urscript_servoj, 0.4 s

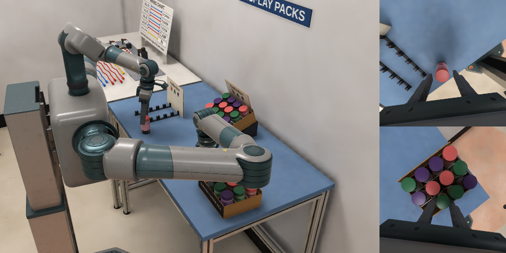R joints 91 30 -97 127 -99 90 -44, 481 -111 86, 10 -9 -99, -63 -78 0, 41. L joints 87 83 -94 138 -91 92 -149, 342 423 84, -13 5 -99, -40 -91 0, 66. Torso joints 683. Base. Camera 24 -1156 1025, 28 80 -53, 94 -33 0
servoj([1.5850, 0.5238, -1.6938, 2.2086, -1.7267, 1.5709, -0.7682]) # right
rq_move(173) # right
servoj([1.5224, 1.4551, -1.6477, 2.4025, -1.5947, 1.6116, -2.6070]) # left
rq_move(123) # left
set_torso([0.683])
set_base([0.000, 0.000, 0.0000])

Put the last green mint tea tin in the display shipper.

servoj([1.5823, 0.5300, -1.6928, 2.2120, -1.7319, 1.5654, -0.7698]) # right
rq_move(143) # right
servoj([1.5215, 1.4568, -1.6475, 2.4018, -1.5941, 1.6110, -2.6095]) # left
rq_move(198) # left
set_base([0.000, 0.000, -0.0002])
